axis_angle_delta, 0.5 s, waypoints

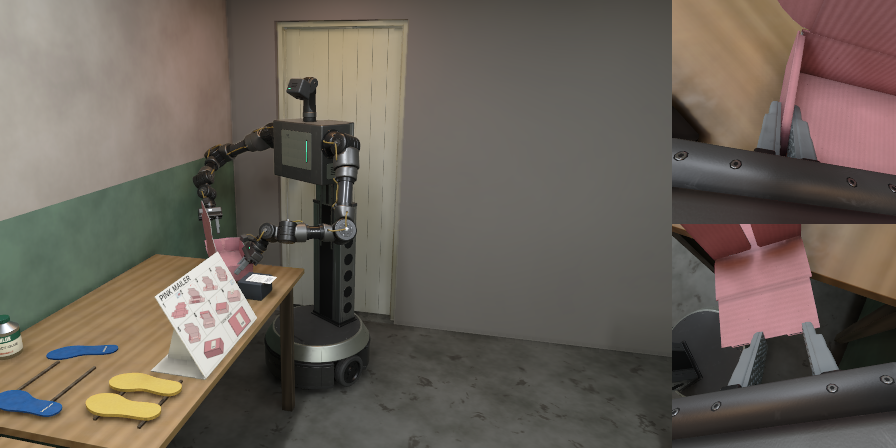R 435 -272 89, 23 57 -79, 93 -38 0, 40. L 569 142 47, 58 -34 -74, -37 -92 13, 8. Base. Camera 1607 1809 816, -66 -69 -28, -72 69 1

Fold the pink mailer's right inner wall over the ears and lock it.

right position: -0.7 -2.4 -4.9; rotation: -0.68 0.73 0.03 0.7
left position: 0.0 0.0 0.0; rotation: -0.73 0.67 0.17 0.2; gripper: 0.0
base: 0.0 0.0 0.0
